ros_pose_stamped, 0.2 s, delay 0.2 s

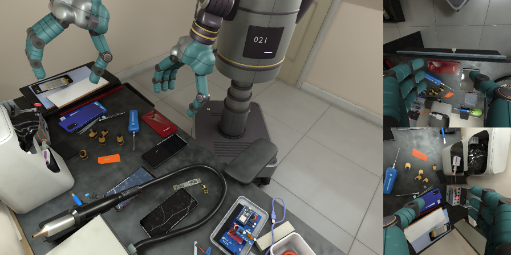R 500 -692 260, 35 -36 -87, 47 -73 49, 129, tips 0 -80 232, 37 76 235, 0 77 235, -37 77 235. L 437 -358 124, 5 -31 -95, 72 67 -17, 125, tips 0 78 232, 37 -76 235, 0 -75 235, -37 -75 234. Camera 1115 -334 646, -71 4 -71, 0 100 5
right_pose: {position: {x: 0.5002, y: -0.6916, z: 0.2602}, orientation: {x: 0.923, y: 0.283, z: 0.116, w: 0.232}}
right_gripper: {position: 0.1289}
right_thumb: {thumb_x: 0.0000, thumb_y: -0.0801, thumb_z: 0.2319}
right_index: {index_x: 0.0368, index_y: 0.0764, index_z: 0.2347}
right_middle: {middle_x: 0.0000, middle_y: 0.0771, middle_z: 0.2349}
right_ring: {ring_x: -0.0368, ring_y: 0.0772, ring_z: 0.2347}
left_pose: {position: {x: 0.4372, y: -0.3579, z: 0.1238}, orientation: {x: 0.386, y: 0.909, z: -0.132, w: 0.085}}
left_gripper: {position: 0.1247}
left_thumb: {thumb_x: 0.0000, thumb_y: 0.0780, thumb_z: 0.2317}
left_index: {index_x: 0.0368, index_y: -0.0757, index_z: 0.2347}
left_middle: {middle_x: 0.0000, middle_y: -0.0750, middle_z: 0.2346}
left_ring: {ring_x: -0.0368, ring_y: -0.0747, ring_z: 0.2343}

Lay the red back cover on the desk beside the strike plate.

right_pose: {position: {x: 0.5000, y: -0.6919, z: 0.2607}, orientation: {x: 0.923, y: 0.283, z: 0.117, w: 0.232}}
right_gripper: {position: 0.1288}
right_index: {index_x: 0.0369, index_y: 0.0761, index_z: 0.2343}
right_middle: {middle_x: 0.0000, middle_y: 0.0775, middle_z: 0.2349}
right_ring: {ring_x: -0.0369, ring_y: 0.0777, ring_z: 0.2347}
left_pose: {position: {x: 0.4364, y: -0.3553, z: 0.1252}, orientation: {x: 0.385, y: 0.909, z: -0.140, w: 0.080}}
left_gripper: {position: 0.1251}
left_thumb: {thumb_x: 0.0000, thumb_y: 0.0776, thumb_z: 0.2317}
left_index: {index_x: 0.0369, index_y: -0.0756, index_z: 0.2348}
left_middle: {middle_x: 0.0000, middle_y: -0.0747, middle_z: 0.2347}
